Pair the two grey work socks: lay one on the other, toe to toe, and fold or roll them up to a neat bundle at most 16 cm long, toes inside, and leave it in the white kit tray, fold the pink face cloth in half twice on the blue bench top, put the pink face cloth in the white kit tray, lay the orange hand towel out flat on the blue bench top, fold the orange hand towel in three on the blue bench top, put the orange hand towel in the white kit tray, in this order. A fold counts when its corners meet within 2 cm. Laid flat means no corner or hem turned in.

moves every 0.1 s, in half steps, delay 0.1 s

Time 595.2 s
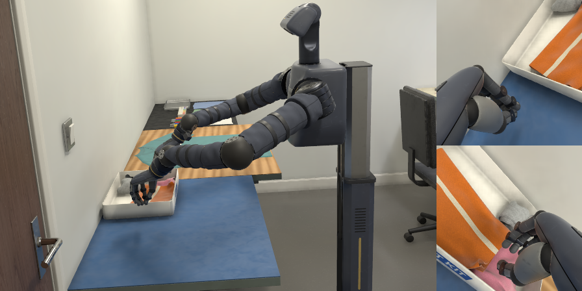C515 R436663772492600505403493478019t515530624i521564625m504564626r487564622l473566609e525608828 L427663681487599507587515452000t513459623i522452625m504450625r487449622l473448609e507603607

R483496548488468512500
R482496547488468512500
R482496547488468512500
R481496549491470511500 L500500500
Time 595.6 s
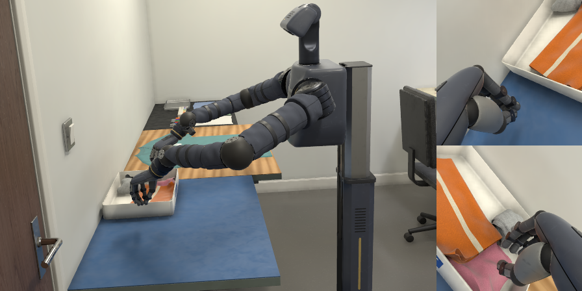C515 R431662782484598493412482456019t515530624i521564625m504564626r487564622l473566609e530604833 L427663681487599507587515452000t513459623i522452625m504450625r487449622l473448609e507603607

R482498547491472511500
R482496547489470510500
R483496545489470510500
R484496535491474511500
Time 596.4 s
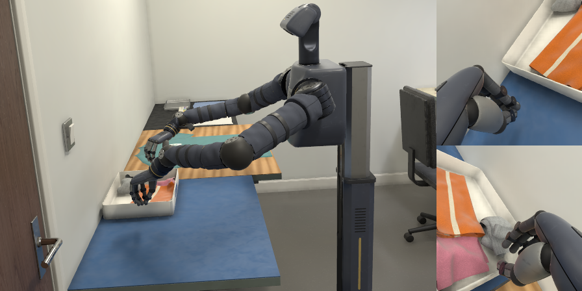C515 R424661797476594475435465433019t515530624i521564625m504564626r487564622l473566609e527611828 L427663681487599507587515452000t513458623i522451625m504450625r487449622l473448609e507603607

hold
Rt500497500i500503500m500503499r500503500l500503500
R493498491501506498500t500494500i500506500m500506499r500506500l500506500
R483498481503514495500m500505500
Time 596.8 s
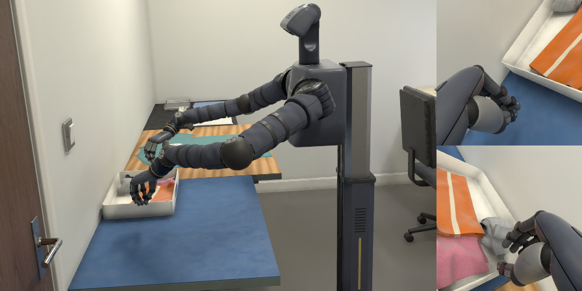C515 R424661797476594475434466433024t515528624i521566625m504566625r487567622l473568609e527611828 L427663681487599507587515452000t513458623i522451625m504450625r487449622l473448609e507603607

R473498470504520493500
R464498463505526491500i500501500
R458496457508530491500
R458496457508532491500
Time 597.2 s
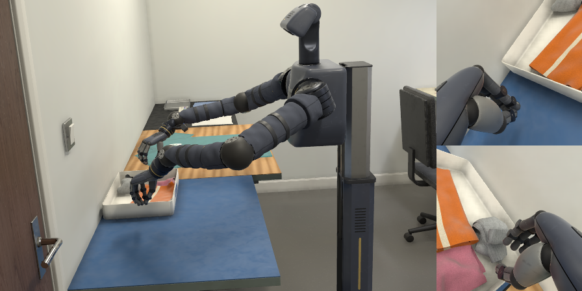C515 R416661790479596484420473446030t515524624i521569625m504569625r487570622l473572609e521607826 L427663681487599507587515452000t513458623i522451625m504450625r487449622l473448609e507603607

R458498457506532490500
R458500457506532490500
R460504458506532490500
R464512458506532490500 Li500498500
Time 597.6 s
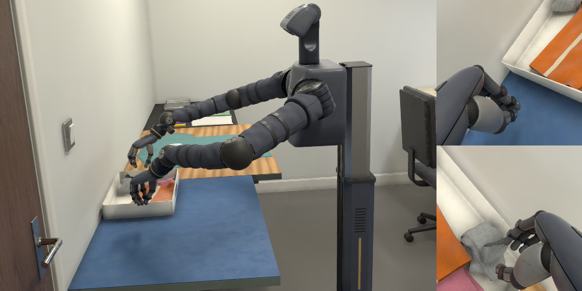C515 R408661780484598493408482465030t515524624i521569625m504569625r487570622l473572609e511602818 L427663681487599507587515452000t513458623i522451625m504450625r487449622l473448609e507603607

R468520460503532490500
R471524462503532490500
R475526467503530490500
R479526469502528492500
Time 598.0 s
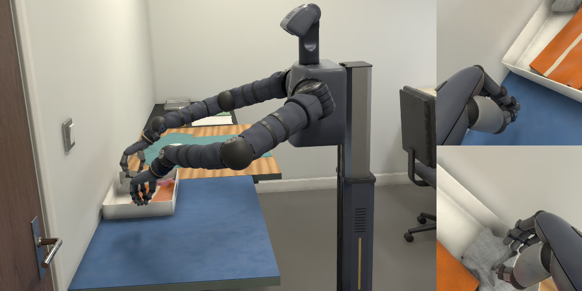C515 R401666772491600498401490487030t515524624i521569625m504569625r487570622l473572609e503603805 L427663681487599507587515452000t513459623i522452625m504450625r487449622l473448609e507603607

R485528478501520494500
R491530488502512497500 Li501497500
R494530494502506497500
R497530498 Lt500497499
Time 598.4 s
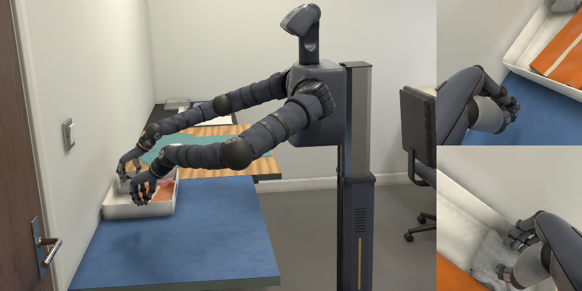C515 R399673769495600500400495498030t515524624i521569625m504569625r487570622l473572609e499606796 L427663681487599507587515452000t513459623i522452625m504450625r487449622l473448609e507603607

R500520500
hold
hold
hold
R500502500t500500501
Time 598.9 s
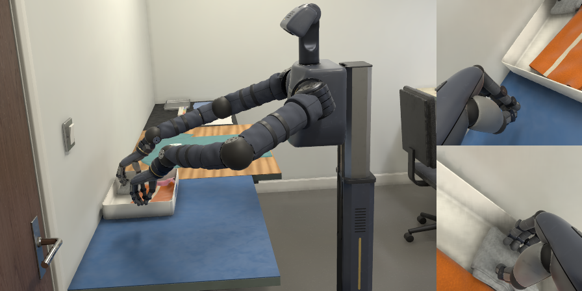C515 R399675769495600500400495498030t515524624i521569625m504569625r487570622l473572609e499607794 L427663681487599507587515452000t513459623i522452625m504450625r487449622l473448609e507603607

hold
R500506500498500499500
R500512500
R500516500
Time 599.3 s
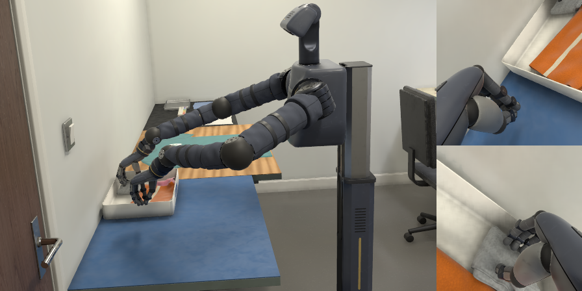C515 R399676769495600500400495498030t515524625i521569625m504569625r487570622l473572609e499607793 L427663681487599507587515452000t513459623i522452625m504450625r487449622l473448609e507603607

R500516500500498500500
R500512500m500501500
hold
hold
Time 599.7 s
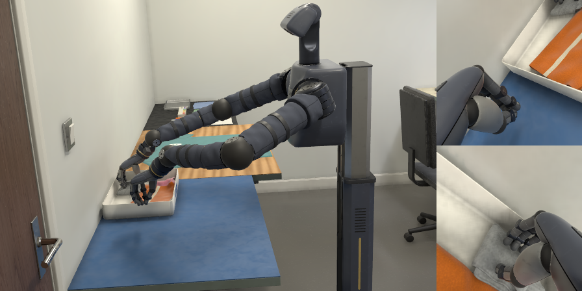C515 R399678769495600500400495497030t515525624i521569625m504569625r487570622l473572609e499608792 L427663681487599507587515452000t513459623i522452625m504450625r487449622l473448609e507603607

Rt499500499
hold
hold
Rt500499500
hold
R500502500i500500501
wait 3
Rm500501501
R500502504t501500501
R498502511
R497504517i500501499
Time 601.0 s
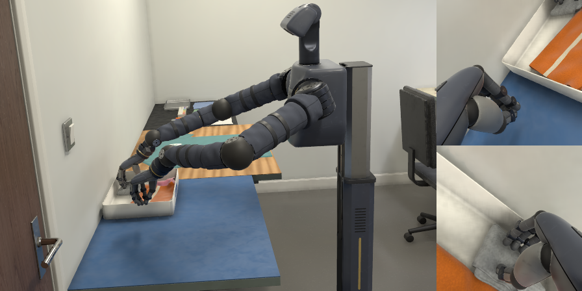C515 R399678769495600500400495497030t515524624i521569626m504569626r487570622l473572609e499608792 L427663681487599507587515452000t513459623i522452625m504450625r487449622l473448609e507603607

R498504520m500501500
R498504520
R498504520t499499500
R497504517
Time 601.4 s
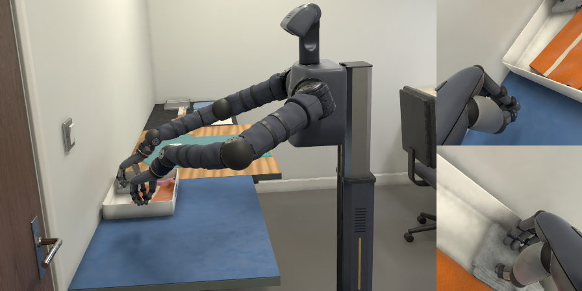C515 R398678773495600500400495497030t516525625i521570625m504569625r487570622l473572609e499608793 L427663681487599507587515452000t513459623i522452625m504450625r487449622l473448609e507603607

R499506518
R499506513
R499504509
R500504504t499499499
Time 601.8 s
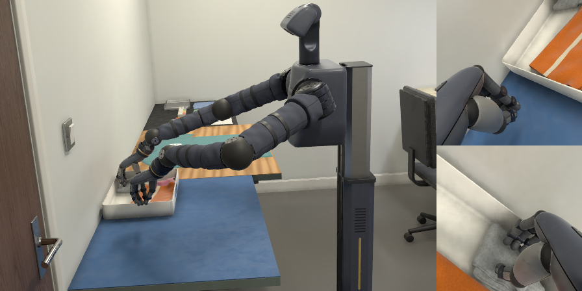C515 R398678775495600500400495497030t516525625i521570625m504570625r487570622l473572609e499608793 L427663681487599507587515452000t513459623i522452625m504450625r487449622l473448609e507603607

hold
Rt498498499
Ri500500501
R501504505t500503500i500499500m500499500r500495500l500495500
R501504510t501510499i500496499m500497499
R501506514t502516497i500493498m500495499
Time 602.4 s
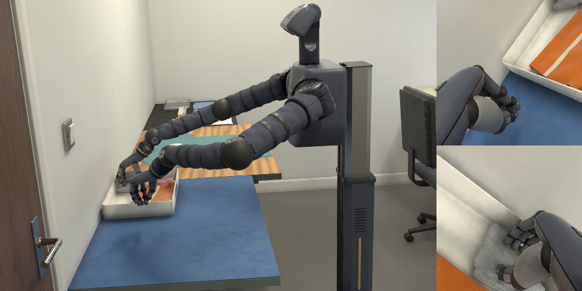C515 R397678776495600500400495497029t515525624i521569625m504569625r487568622l472569609e499608793 L427663681487599507587515452000t513459623i522452625m504450625r487449622l473448609e507603607

R501506514t501514497r500497500l500498500
R500504512t500507498r500497500l500498500
Rt499500500i500499500r500497500l500497500
Rt499497501r500497500
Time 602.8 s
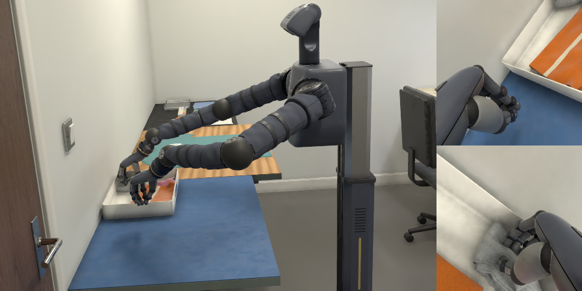C515 R397679778495600500400495497014t517536622i521564624m504566625r487564622l472566609e499609793 L427663681487599507587515452000t513459623i522452625m504450625r487449622l473448609e507603607

Rt499496502i500501501
Rt499495502l500499500 Li500498500
Rt499497501 Li501497501
R502492501t499503500i500497500m500498500r500498499l500498500 L499496506501500498500t500502500i501493501m500496500r500495501l499495501
R502474501t499503499 L499492513499500497500t500516502i502480503m499481502r499483501l497486502
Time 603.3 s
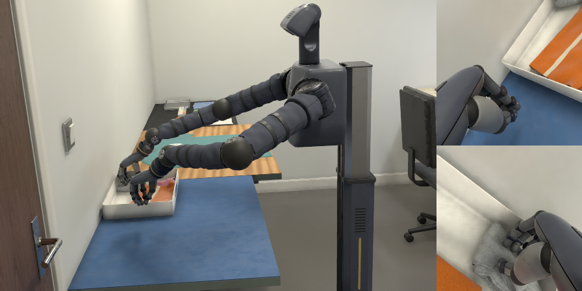C515 R397678778495600500400495497017t516533623i521565625m504565625r487561622l472563609e499608794 L427662681488599507587514452000t513459623i523450625m504449625r487448622l473447610e507603607

R505460503t499501500i500498500m500498500 L500488523498498496500t500530501i501469501m499469502r499471501l499472500
R511454504499496502500m500498500r500498500l500499500 L502488532t501529500i502470500m500477500r501477500l499477500
R523460509499486502500t500498501l500499500 L504488544499498497500t501519499i499481498m500488498r501488499l502483498
R536470514499476502500t500494502i500503501m500503501r500506500l500506500 L507490560498498496500i498491498m501494498r501493498l502491498
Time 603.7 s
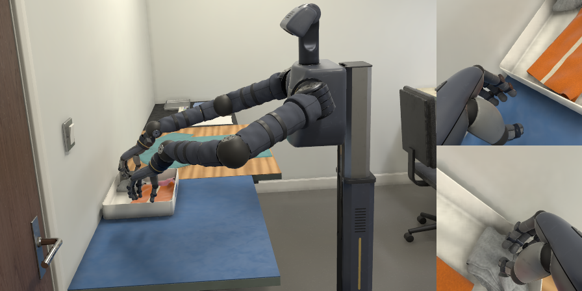C515 R400669779494600500400494493013t515534623i521563625m504562625r487559621l472561609e502605803 L427660688490599506588512453052t513488624i524420627m504422626r487422623l471420610e504603612

R545476517498468503500t500494501m500503501r500507500 L508492570498498496500t501502500e472496548
R536484514498474503500 L505494554
R516492505 L502496524m500499500
R504498498 Li499500500
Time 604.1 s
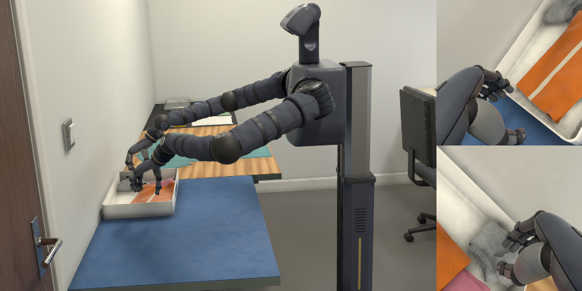C515 R407665782492600498403492477022t515529624i521565626m504565625r487566621l472568609e508604813 L428658699491600504588510454058t514490624i522417626m504418625r488417621l473415609e500603619

Lt501499501i499501500
hold
hold
R516496484t500497500i500503500m500503500r500503500l500503500 L494502518498500499500t500499500
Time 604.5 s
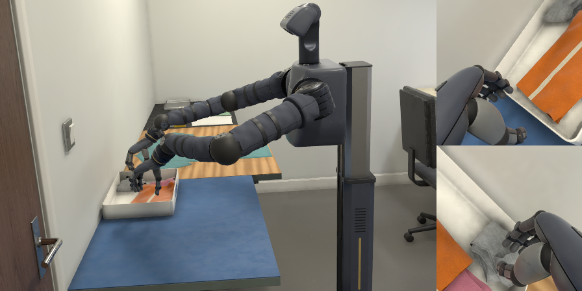C515 R407665782492600498403492477022t515528624i521565626m504565625r487566621l472568609e508604813 L428659699492600505588510454057t515489625i521417626m504418625r488417621l473415609e500603619

R532492465501500498500t500489500i500511500m500511500r500511500l500511500 L488506532498502496500
R540490456502500497500t500483500i500516500m500515500r500515500l500514500 L485510542498502496500
R540492452m500514500l501511500 L483512545498502496500
R539500449500500496500r500508500l500507500 L484514546498502496500
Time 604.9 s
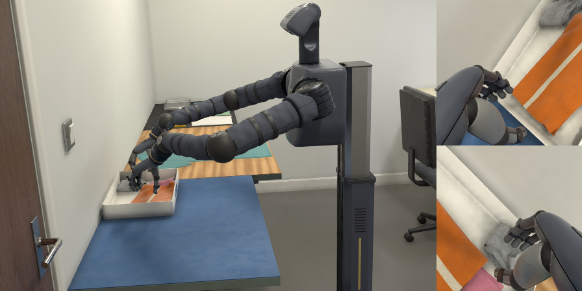C515 R415663773493600499403493477050t515514624i521580626m504579626r487579621l472581610e511604817 L425661707495600503588506452056t515489625i521417626m504418625r488417621l473415609e496603629

R537506452l500504500 L484518544498502496500
R534512453500500496500 L486522543498504496500
R531520455 L487524541
R526524460502500497500 L490528536498502499500
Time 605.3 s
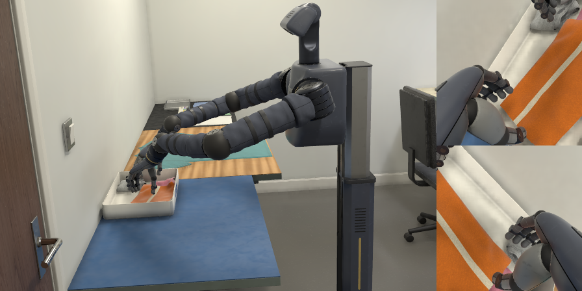C515 R422666763496600499403496477056t515511624i521582626m504582626r487583622l472585610e512606816 L422665717498600502587503450056t515489625i521417626m504418625r488417621l473415609e494605641

R523526465502500497500 L490530529498502499500
R514526476 L493528519
R506526490e499506495 L498526508
R502524497 L501526503
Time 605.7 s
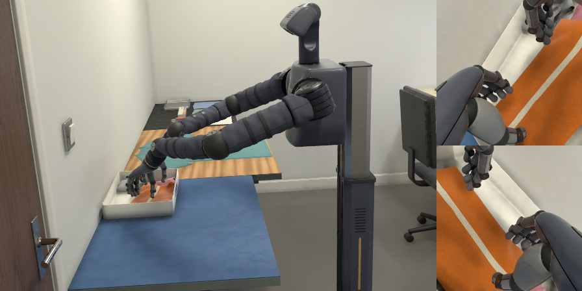C515 R426672757498600500403498477056t515511624i521582626m504582626r487583622l472585609e511609814 L421672721499600501586502450056t515489625i521417626m504418625r488417621l473415609e494608648

R501524498 L500526500e502506508
R503528499 L500526500
R500526500 L500524500
R500526500 L500528500
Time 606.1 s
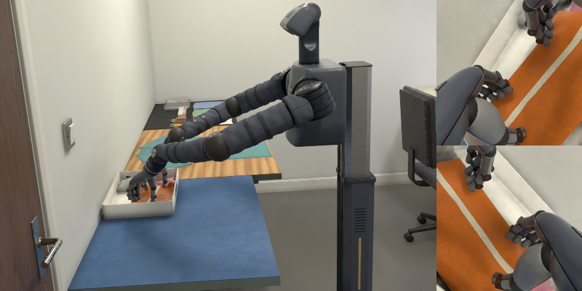C515 R426678757498600500403498477056t515511624i521582626m504582626r487583622l472585609e511611813 L421678721498600501586502450056t515489625i521417626m504418625r488417621l473415609e494610650

R500524500 L500524500
R500516500 L501516498
hold
hold
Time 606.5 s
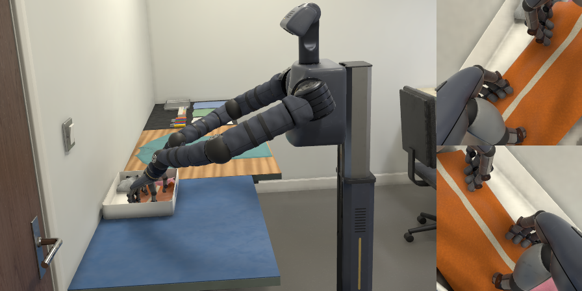C515 R426681757498600500403498477056t515511624i521582626m504582626r487583622l472585609e512613812 L421681721498600501586502450056t515489625i521417626m504418625r488417621l473415609e495612651

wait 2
R500498500 L500498500
Re498500503 Le497500498
Re499506506 L500498500e496504495
R500498500e500512507 L500498500e495512493
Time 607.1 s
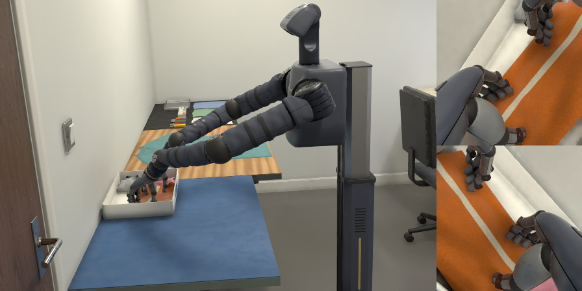C515 R426681757498600500403498477056t515511624i521582626m504582626r487583622l472585609e511613812 L421681721498600501586502450056t515489625i521417626m504418625r488417621l473415609e495612651

Re499516509 Le494516490
Re499518509 Le494518490
R500500500e499518509 L500500500e494516490
R500500500e499514506 Le495512493
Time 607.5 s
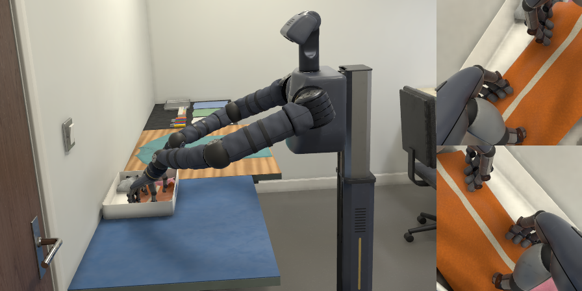C515 R426681757498600500403498477056t515511624i521582626m504582626r487583622l472585609e511617814 L421681721498600501586502450056t515489625i521417626m504418625r488417621l473415609e493616649

Re500506504
hold
hold
hold
hold
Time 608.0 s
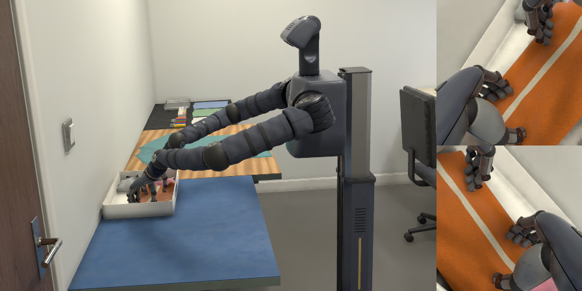C515 R426681757498600500403498477056t515511624i521582626m504582626r487583622l472585609e511618815 L421681721498600501586502450056t515489625i521417626m504418625r488417621l473415609e493617648

R500502500 L500502500
R500504500 L500504500
R500506500 L500504500
R500506500 L500504500
L500506500
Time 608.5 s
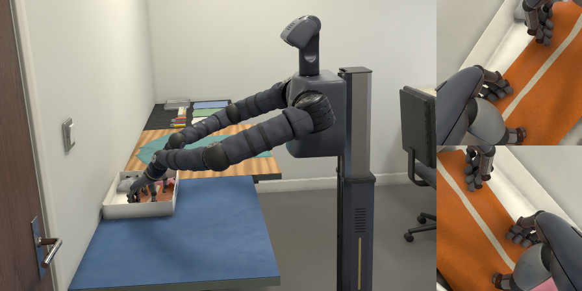C515 R426682757498600500403498477056t515511624i521582626m504582626r487583622l472585609e511618814 L421682721498600501586502450056t515489625i521417626m504418625r488417621l473415609e493617648

R502506501 L500506500
R500506500
hold
Lt501500500
Rt500501501
L500506500
R501506498500498500500 L504506498
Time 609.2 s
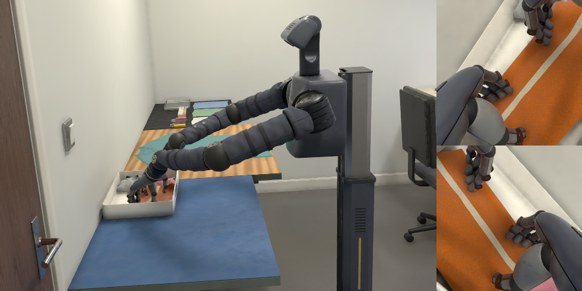C515 R426682757498600500403498477056t515511625i521582626m504583625r487583622l472585609e511618814 L421682721498600501586502450056t515489624i521417626m504418625r488417621l473415609e493617649

R503506495500494500500 L509506493500496500500
R502508492500492500500 L512506491500492500500
R502508492500490500500 L515508490500490500500
R503508490498490499500t502501500 L516508489500490500500
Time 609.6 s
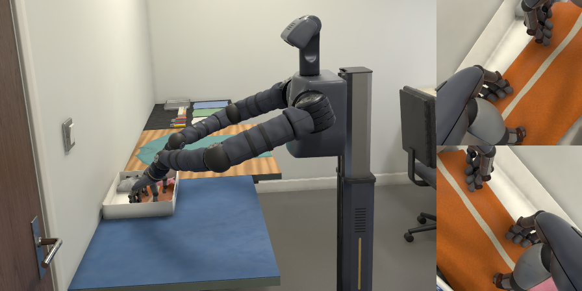C515 R426682756498600500404498471056t513511625i521582626m504583625r487583622l472585609e511618814 L423682720498600501589502454055t515487624i521417626m504418625r488417621l473415609e494618646

R501508491500488500500 L516508489499488497500t501502500
R499508490499488502500t503500500 L514508487501486498500
R497508489499488502500 L513508489500488500500t501503500i500500499
R499510490500488500500t504501499 L512508491500490500500
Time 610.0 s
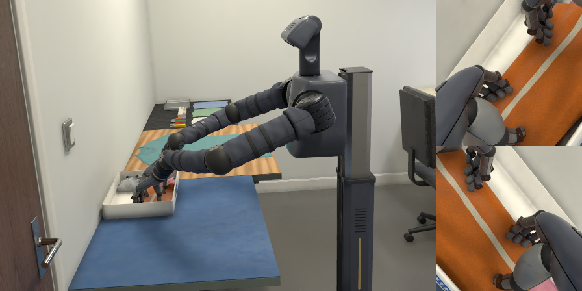C515 R426682754498600500407498463057t513510625i521582626m504582625r487583622l472585609e510617814 L426682718498600501592502462055t515488624i521418626m504418625r488417621l473415609e495619643

Rt504502499 L507508495500494500500
L502508497t501503500
Rt503502500
Ri500501499
R497508498 L497508498
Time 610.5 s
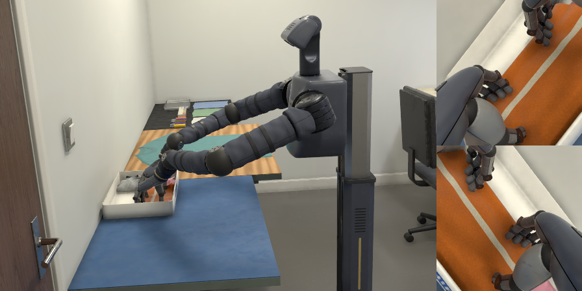C515 R426682754498600500408498460056t516511624i521582626m504582625r487583622l472585609e510617813 L427682717498600501593502464056t515489624i521418625m504418625r488417621l473415609e495619642

R489508496t502502501 L489508496m499500500
R482508494 L482508494
R479510497t501503501 L478510494
R476510498t500504501m500501500 L475510495m500499500
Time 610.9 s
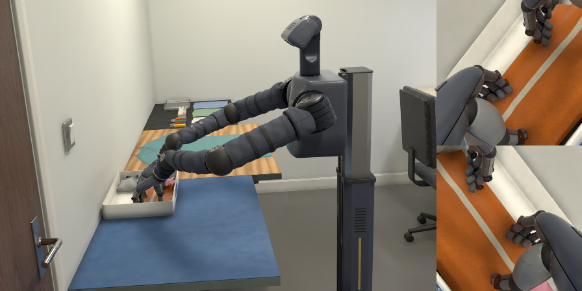C515 R424682753498600499408498460058t517509624i521583625m504582625r487583622l472585609e508617811 L425682717498600501593502464059t516492624i521418625m504418625r488417621l473415609e494619643

R477510500t499505500i500500501 L475508495t499498501
R477510500 L476510498t499497501
R477510500t498504500i500498501m500499500r500495500l500495500 L475510499t499496501
R476508502t499508500i500494500m500497500r500493500l500493500 L476510498t499494500i500502500m501500500r500505500l500505500
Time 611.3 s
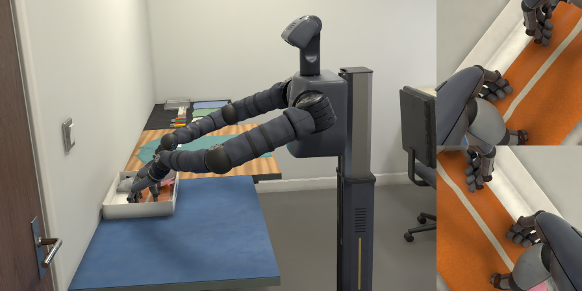C515 R419682752499600499408499460057t517511625i521583626m504582625r487583622l472585610e506617807 L420682716499600501593501464060t516493625i521418625m504419625r488417621l473415609e494618647

R476508502t499512499i500492499m500496500 L476510498t500487499i500506500m500503500r500506500l500507500
R478508501t499509499i500495499r500496500l500497500 L480510498t500480498i500510500m500505500
Ri500496500m500496500r500495500l500496500 L488508497t501480497i500510499m500506499r500504500l500504500
R495508501m500496500r500494500l500495500 L494508499t501488498m500506499r500506500l500505500
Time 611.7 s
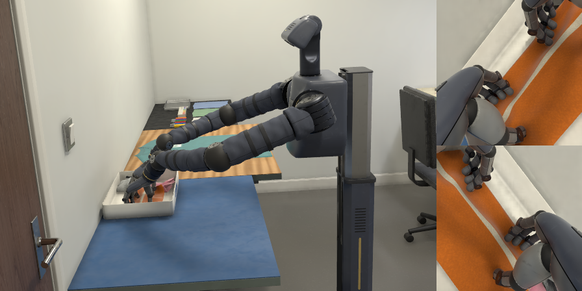C515 R415682752499600499408499460043t516518624i521576625m504578625r487576622l472578610e504617804 L416682716499600501593501464042t515481624i521424625m504422625r488423621l473421609e493618649

Rt500501500i500498500l500495500 Lt500497500i500505500m500506500r500508500l500507500
Ri500498500r500496500l500496500 L500506500t500503501i500503500r500507500l500507500
Rm500498500l500497500 Lr500505500
Li500502500m500503500r500504500l500504500
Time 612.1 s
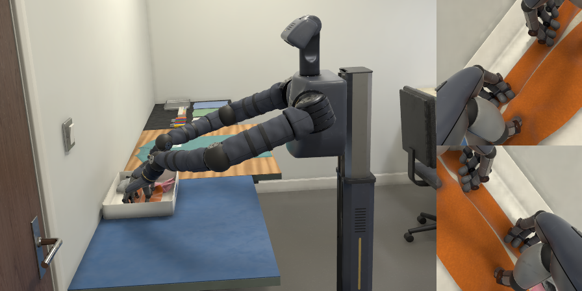C515 R415682752498600499408498460041t516519624i521574625m504574625r487570622l472572610e504617804 L416682716498600501593502464030t516474623i521430625m504428625r488431621l473429609e494618649

Rr500499500 Lt500502501
R501506503r500499500l500499500 L501504498r500502500l500503500
R503498502 L503496499t500503501
R507488504m500499500r500499500 L507486500498498499500r500502500l500502500
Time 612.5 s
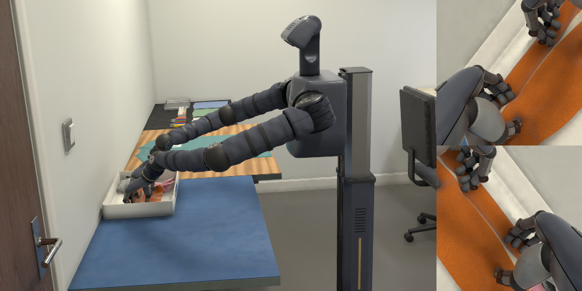C515 R415682752498600499408498460039t516519624i521573625m504573625r487568622l472570610e504617805 L416682716498600501593502464029t515475624i521431625m504430625r488434621l473432609e493618649

R509478508502504501500i500499500l500499500 L509478501497494501500m500501500
R514470513501506503500r500499500 L513474498494490503500t500505501i500494501m500494501r500491500l500489500
R521466519502508504500t499492500i500509500m500510500r500510500l501513500 L517470498491484504500t500512501i500486501m500487501r500486501l499482501
R519472518503508502500i500510500 L514474499494486503500t500511500l500484500
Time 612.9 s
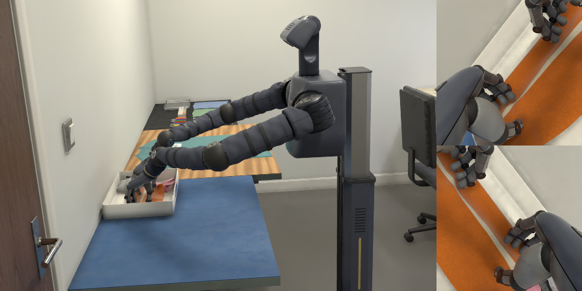C515 R418677755497600500407497463038t516519624i521572625m504573625r487567622l472570610e507615810 L418677716497600497595502470036t515479624i521428625m504428625r488431621l472428609e493615647

R508488510r500510500 L507488500496494502500i500492500r500490500
R501500503500502500500r500508500l500505499 L501500498r500494499
Ll500499500
Lr500498500
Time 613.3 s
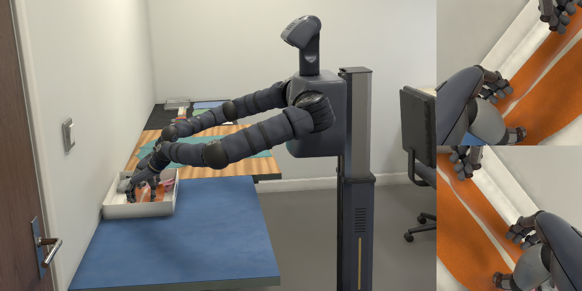C515 R419674757496600502406497466056t515512624i521582625m504582625r487580622l473584609e508614812 L419675715496600494597503474055t515488624i521418626m504418626r488418622l472416609e493615647

hold
R504500500500502500500t500507500i500495500m500495500r500495500l500494500 L503500499t500494500i500505500m500505500r500505500l500505500
R512500500498504499500 L508502498503500499500r500505500
R516502500498506499500i500495500r500495500 L513504498i500505500m500505500r500505500l500505500
